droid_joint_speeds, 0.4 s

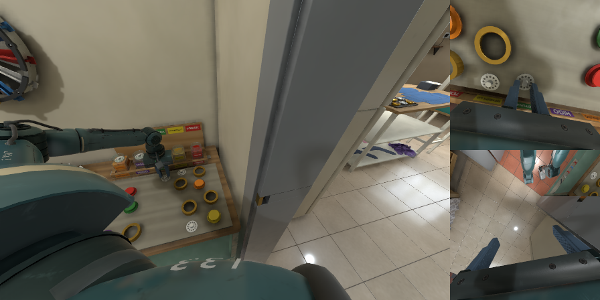R joints -21 134 55 105 136 -99 48, 348 -229 1291, 0 0 -100, 0 100 0, 110. L joints 61 81 -87 90 85 -65 52, 376 507 857, -1 1 -100, -68 74 1, 22. Torso joints 454. Base. Head 29 40. Camera 104 40 1392, 67 37 -64, 48 -88 0

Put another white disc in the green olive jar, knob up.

[0.00, 0.00, 0.00, 0.00, 0.00, 0.00, 0.00, 0.00, -0.06, -0.05, -0.02, -0.07, 0.00, 0.08, -0.01, 0.80, 0.000, 0.000, 0.000, 0.000, 0.00, 0.00]
